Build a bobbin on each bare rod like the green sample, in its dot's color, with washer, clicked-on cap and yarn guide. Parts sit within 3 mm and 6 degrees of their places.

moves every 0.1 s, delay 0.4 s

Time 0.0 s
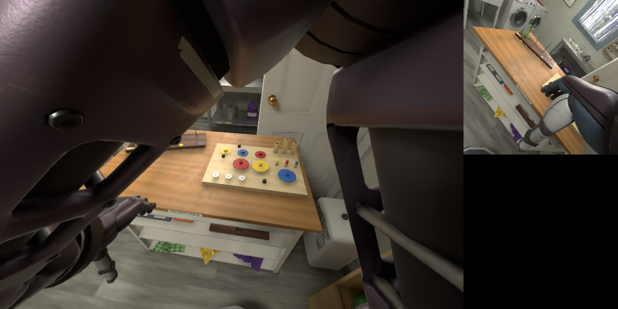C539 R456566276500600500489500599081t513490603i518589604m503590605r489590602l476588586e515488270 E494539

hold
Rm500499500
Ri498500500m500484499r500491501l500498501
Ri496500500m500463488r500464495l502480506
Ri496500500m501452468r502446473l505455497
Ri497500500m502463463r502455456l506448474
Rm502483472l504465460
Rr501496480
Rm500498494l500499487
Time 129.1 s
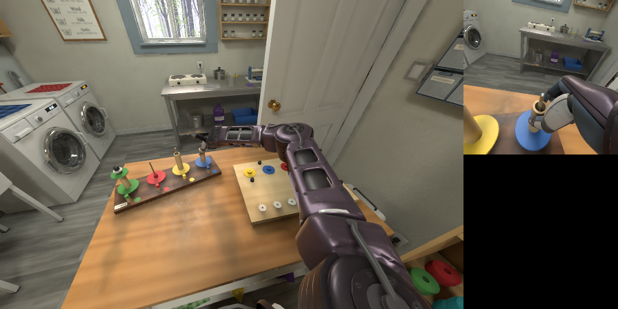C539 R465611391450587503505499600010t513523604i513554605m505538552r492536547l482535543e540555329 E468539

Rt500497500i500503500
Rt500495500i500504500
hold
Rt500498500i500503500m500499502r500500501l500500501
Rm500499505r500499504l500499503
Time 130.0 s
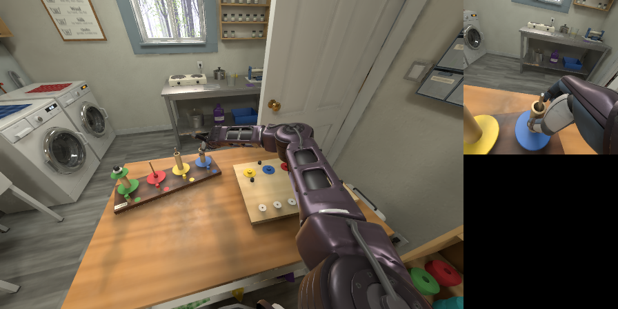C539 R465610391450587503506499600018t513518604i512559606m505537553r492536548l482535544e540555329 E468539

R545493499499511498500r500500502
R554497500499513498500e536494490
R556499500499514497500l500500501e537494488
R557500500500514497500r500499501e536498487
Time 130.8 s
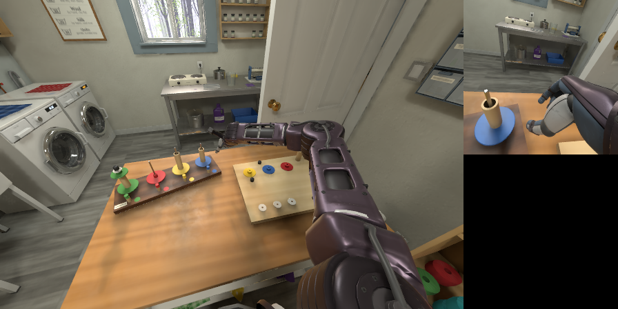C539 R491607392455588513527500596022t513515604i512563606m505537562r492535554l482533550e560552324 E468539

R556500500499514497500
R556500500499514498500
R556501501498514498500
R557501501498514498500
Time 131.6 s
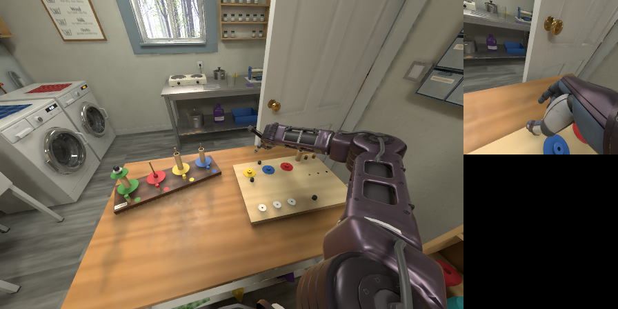C539 R535608393467591525560500580023t513515604i512563606m505537562r492534555l482533550e579553313 E468539

R556501501498514498500
R552501501498513498500
R546502500499512498500
R535503500499509499500
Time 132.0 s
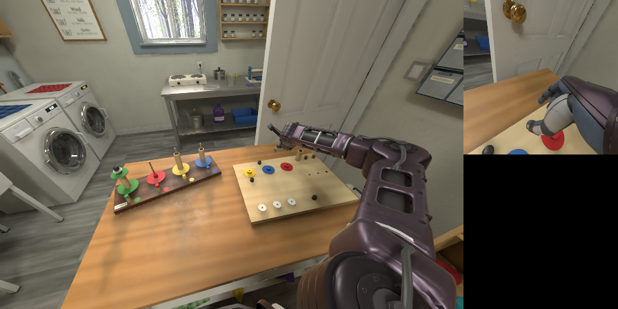C539 R561609394475593529576500565023t513515604i512563606m505537562r492534555l482533550e586555307 E468539

R524505500499507499500
R512505500
R503504500
hold
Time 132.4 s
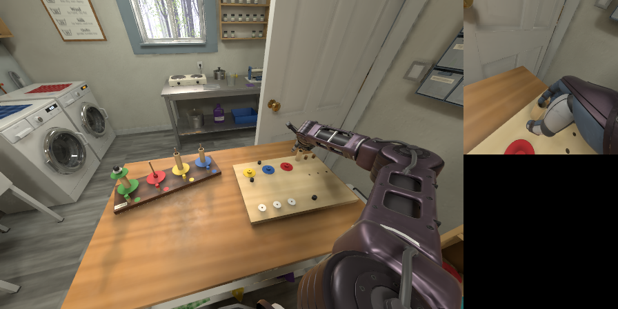C539 R582610395482594530586500551023t513515604i512563606m505537562r492534555l482533550e588555305 E468539

hold
hold
hold
hold
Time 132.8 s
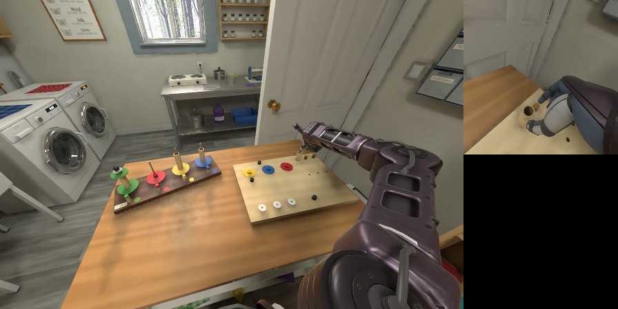C539 R587612395484594530588500547023t513515604i512563606m505537562r492534555l482533550e588555305 E468539

hold
R498499500
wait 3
R497508503
R496516507t500505500i500494500
R496518507
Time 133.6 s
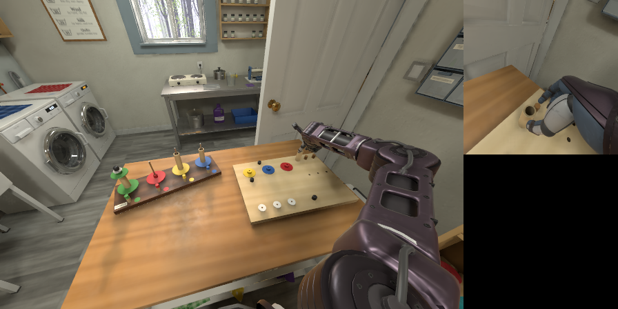C539 R586612395484594530588500547023t513515604i512563606m505537562r492534555l482533550e588555306 E468539

R497513503i500494500
R498507500t499504500i500494500
Ri500494500
R500500499t500503500i501494500
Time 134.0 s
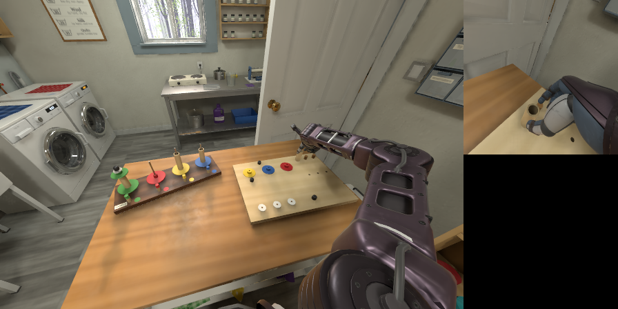C539 R586616397484594530588500547019t513517604i513561606m505537562r492534555l482533550e585557308 E468539

Ri501496499
Rt501508498i501491497m500500499r500500499l500500499
Rt501514496i502486495m500500497r500500497l501500498
Rt501516496i502486495
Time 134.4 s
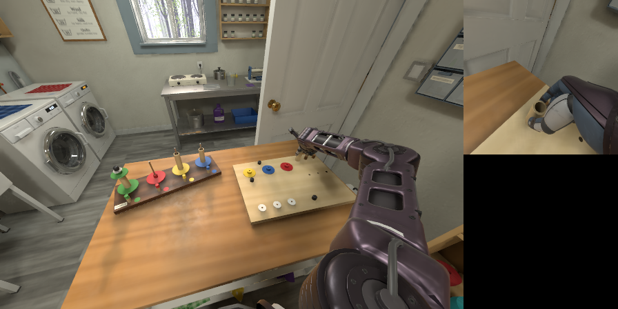C539 R585619398484594530588500547013t512521604i512555606m505537562r492534555l482533550e584557309 E468539

R499496499t501516496i502485495m500500497l501500498
R499489499m500500497r500500498l501500498
R499478499r500500498
R499467499m500500497r500500498l500500498
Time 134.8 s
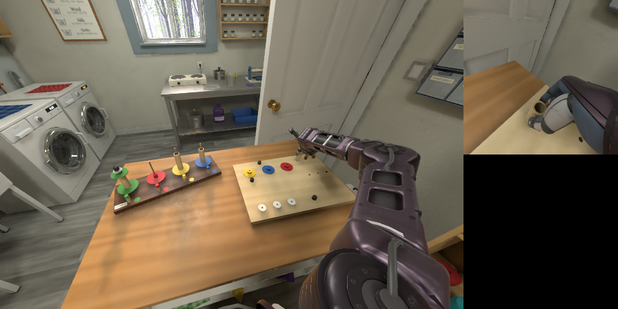C539 R585619398484594530588500547011t513522604i513553605m506537561r492534553l482533549e584557309 E468539

R492464497500499500500
R479467495500497500500m500500498r500500498l500500498
R463473493500494500500m500500498r500500498
R451482491500492500500
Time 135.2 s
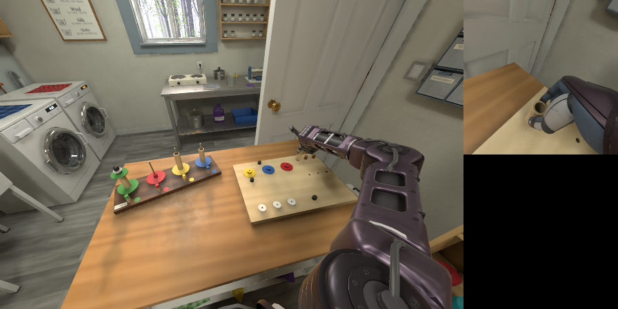C539 R585613398484594530588500547011t513522604i513553605m506537557r492534551l483533546e585556308 E468539

R444488489500491500500m500500498r500501499l500501499
R441492488500491500500
R441494488500491500500
R441495488500491500500
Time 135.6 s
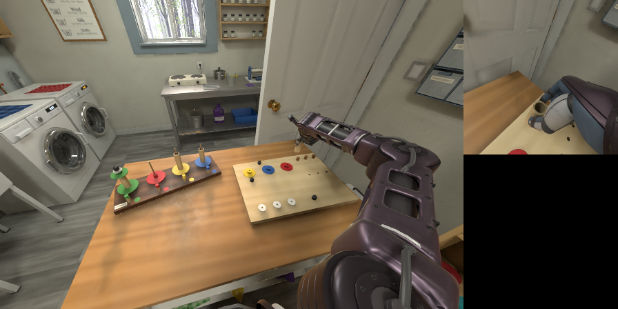C539 R575601396483594529586500552011t513522604i513553605m506537555r492533549l482533545e586554307 E468539

R442495488500491500500m500501499r499501499l500501499
R442495488500491500500
R442494489500491501500
R442494489499490501500
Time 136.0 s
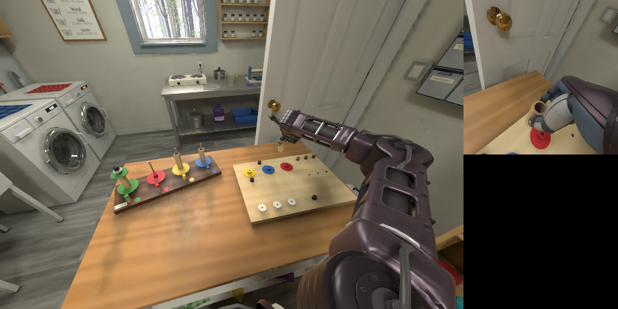C539 R552598391479594527579499562011t513522604i513553605m506537553r492534548l482534544e583553310 E468539

R442494488499490500500
R441494488500491500500e469474516
R441494488500491500500e464460515
R443493488500491500500e462464513
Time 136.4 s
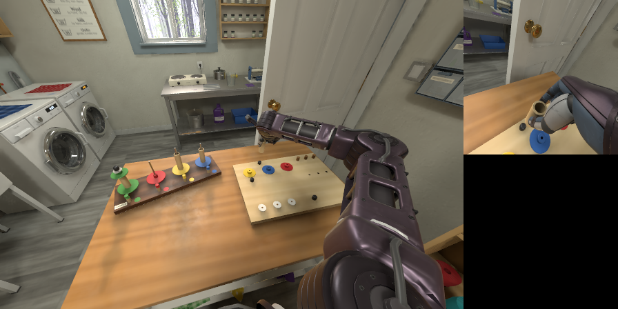C539 R529596387476594524570500571012t513522604i513553605m506538552r491535547l482535543e574553317 E468539

R443494488500491500500e460473511
R443495488500491500500e459482510
R442494488500491500500e458490509
R442494488500491500500e459495507
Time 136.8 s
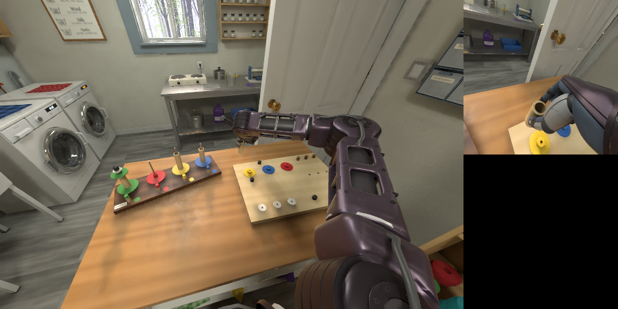C539 R505594382473594521560500580012t513522604i513553605m506538552r491535547l482535543e560541323 E468539

R441494488500491501500e458496505
R441494488500490501500e457496503
R442494487500490500500
R442494487500491500500
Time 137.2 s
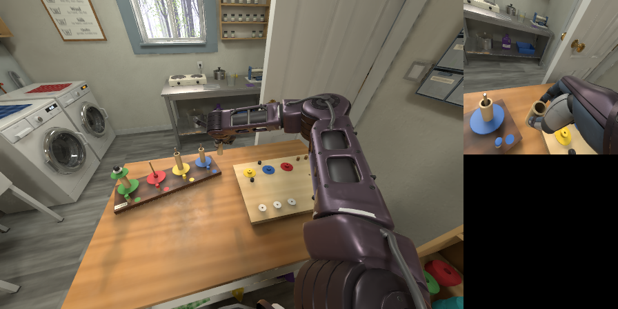C539 R482592378471594517550500587012t513522604i513553605m506538552r491535547l482535543e543536327 E468539

R441494488500491500500
R442494488501491500500e454503493
R442494488501491501500e453503490
R443494488501491501500e454504487
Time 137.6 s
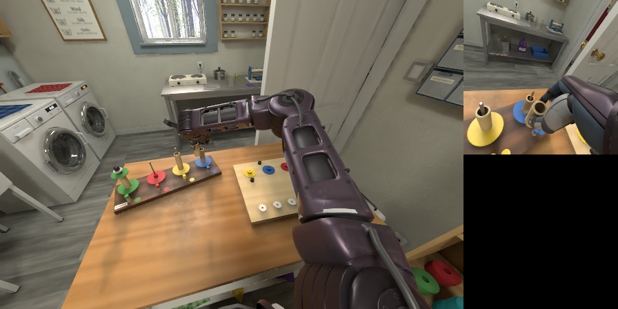C539 R459590373469594513538500592012t513522604i513553605m506538552r491535547l482535543e525535327 E468539

R449495489500492501500e458506486
R460496491500493500500
R470499493500495500500
R478501495501496500500
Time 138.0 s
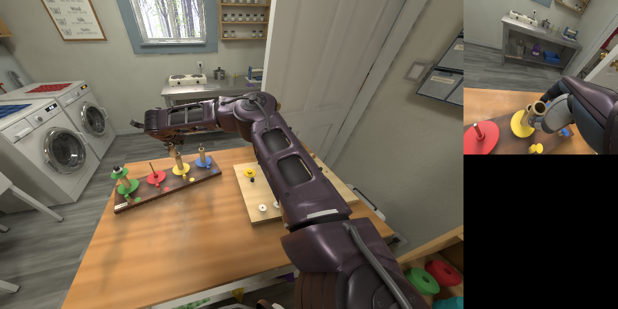C539 R438588370468594510528500596012t513522604i513553605m506538552r491535547l482535543e511536325 E468539

R486504496
R494504497
R498502498
hold
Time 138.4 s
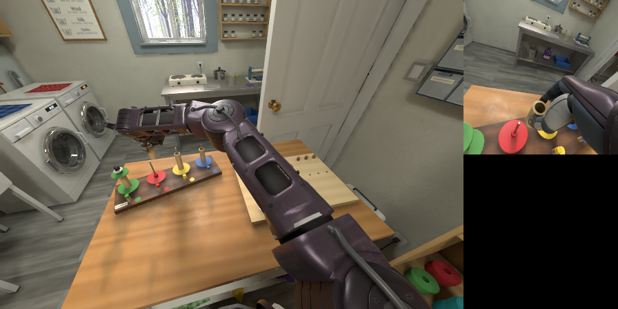C539 R420587366467594506518500598012t513522604i513553605m506538552r491535547l482535543e494539319 E468539

R500500499
hold
hold
hold
